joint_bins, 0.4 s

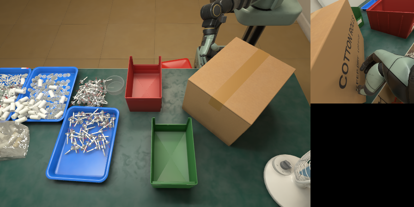R joints 52 90 27 44 36 -68 20, 496 -326 89, 44 63 -64, 52 -76 -39, 41, tips 9 21 123, 21 76 125, 4 76 125, -12 77 122. Torso joints 490. Camera 1116 -603 759, -51 -2 -86, -1 100 -1

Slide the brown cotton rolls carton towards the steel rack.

107 128 117 117 111 151 167 122 132 126 129 128 128 128 128 128 128 128 128 128 128
